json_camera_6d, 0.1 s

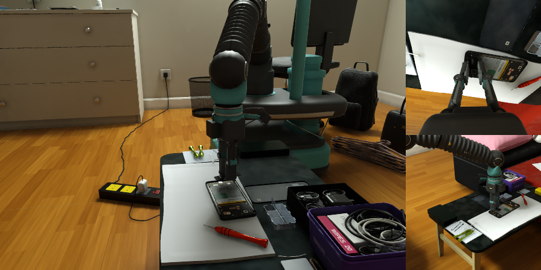R 58 84 694, 2 95 32, 40 29 -87, 19. Camera 350, -2 -95 -32
{"arm": {"position": [0.058, 0.084, 0.694], "rotation": [0.917, -0.144, 0.371, 0.398, 0.289, -0.871], "gripper": 0.019}}

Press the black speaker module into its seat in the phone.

{"arm": {"position": [0.045, 0.088, 0.701], "rotation": [0.978, -0.083, 0.191, 0.207, 0.312, -0.927], "gripper": 0.016}}
